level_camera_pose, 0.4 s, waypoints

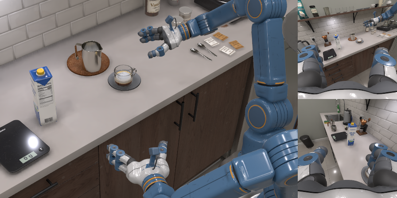R 46 1013 1471, -93 27 -27, -28 0 96, 89, tips 0 -55 118, 15 56 119, -15 56 119. L 13 953 894, -32 7 95, 95 8 31, 115, tips 0 72 116, 15 -71 117, -15 -71 117. Camera 2240, 3 65 76, 100 -4 0
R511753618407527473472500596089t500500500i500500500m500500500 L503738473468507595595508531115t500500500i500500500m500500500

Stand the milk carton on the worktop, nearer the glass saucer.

R478775613411538473472502596105t500491498i500507498m500507498
